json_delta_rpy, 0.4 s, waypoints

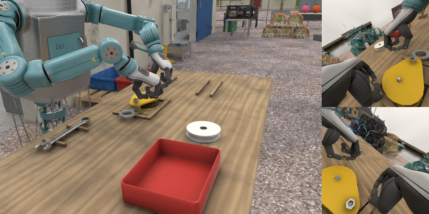R 591 -142 919, -9 24 -97, 92 39 1, 0, tips 18 37 104, 20 53 105, 6 43 64. L 568 -1 918, -7 -25 -97, -94 33 -1, 4, tips 18 -33 106, 18 -60 108, 6 -44 65. Base. Camera 973 -935 1243, -37 85 -37, 92 39 -2

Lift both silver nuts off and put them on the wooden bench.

{"right": {"position": {"x": 11.8, "y": -2.1, "z": -1.5}, "rotation": {"roll": -0.1, "pitch": -0.2, "yaw": -2.2}, "thumb": {"thumb_x": -0.5, "thumb_y": 3.5, "thumb_z": 1.8}, "index": {"index_x": 0.0, "index_y": -2.0, "index_z": 2.0}, "middle": {"middle_x": 0.0, "middle_y": 0.1, "middle_z": 10.3}}, "left": {"position": {"x": 7.4, "y": 10.3, "z": -1.0}, "rotation": {"roll": 0.0, "pitch": 0.0, "yaw": 1.5}, "grip": 0.00, "thumb": {"thumb_x": 0.9, "thumb_y": -4.9, "thumb_z": -2.9}, "index": {"index_x": 1.0, "index_y": 4.9, "index_z": -2.6}, "middle": {"middle_x": 0.0, "middle_y": -1.0, "middle_z": -2.1}}}
